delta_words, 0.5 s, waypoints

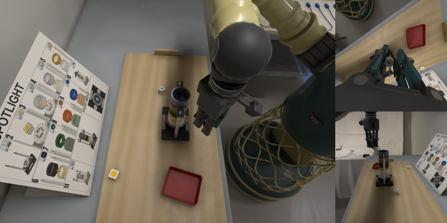R 124 439 238, -1 100 0, -75 -1 -67, 23. Camera 655, 4 85 52, 100 -5 0

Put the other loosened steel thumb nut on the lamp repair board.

R right 29 down 111 near 22 cw 31 close 10
